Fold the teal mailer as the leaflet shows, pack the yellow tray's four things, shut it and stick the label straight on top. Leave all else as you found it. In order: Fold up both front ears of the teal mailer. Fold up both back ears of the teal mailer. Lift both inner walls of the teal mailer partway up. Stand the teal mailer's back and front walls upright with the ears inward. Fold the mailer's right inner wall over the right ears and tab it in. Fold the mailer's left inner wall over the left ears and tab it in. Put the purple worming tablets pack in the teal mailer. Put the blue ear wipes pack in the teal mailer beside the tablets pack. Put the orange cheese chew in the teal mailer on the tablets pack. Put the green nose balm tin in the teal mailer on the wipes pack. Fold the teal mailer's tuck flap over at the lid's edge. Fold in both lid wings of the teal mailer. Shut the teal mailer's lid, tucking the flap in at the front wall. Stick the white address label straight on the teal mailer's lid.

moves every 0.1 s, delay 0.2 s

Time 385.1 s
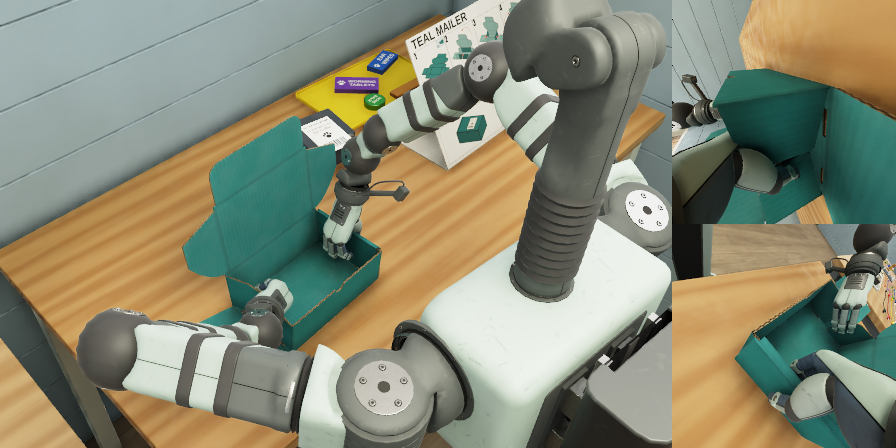C544 R508741482520595523437530428005t513533603i517551603m503551604r489552601e560640472 L465741446445566552432501427000t513466604i518456605m504458605r490458602e441660363

R501500500500500500500t504531481i500486494r501497499
R502503500495501504500
R503507501488501510500t505532480i500485494m500488495
R503510502485501513500
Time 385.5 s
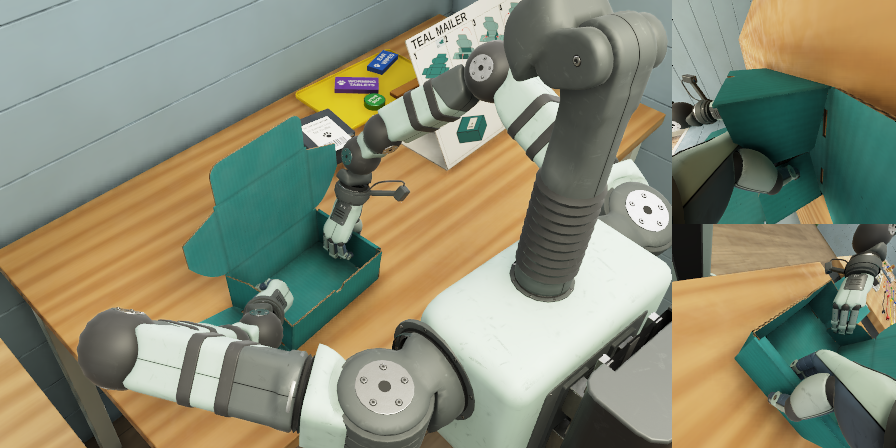C544 R508741482519596522437529428004t513534603i517550603m504551604r490550601e562641474 L465741446445566552432501427000t513466604i518456605m503458605r490458602e441660363

R503512502484501514500
R503515502484501513500t505533479m500490496
R503518501484500513500
R503518500489500508500
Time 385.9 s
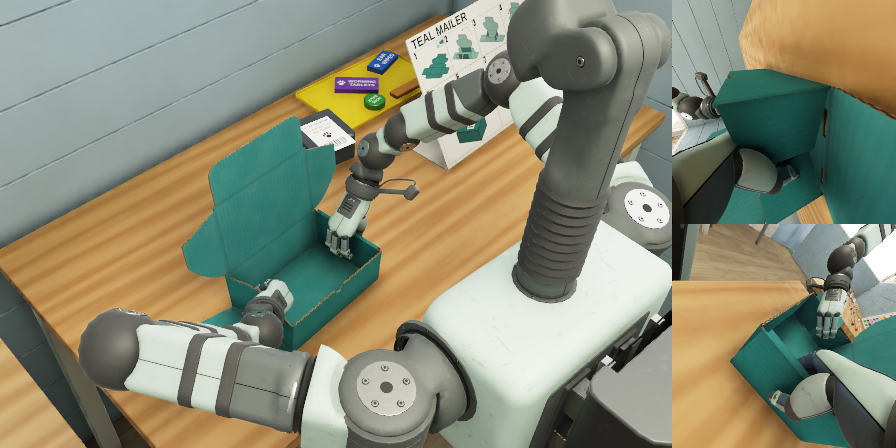C544 R508742482499600500434500425003t514535603i520550604m504550604r490551601e573651480 L466741445445565552432501427000t513466604i518456605m503458605r490458601e441660364

R502517499
Rt504529481i497482492
Lt504466479m502515488r500501500
Rt502518490i499496499m500499500r500499500
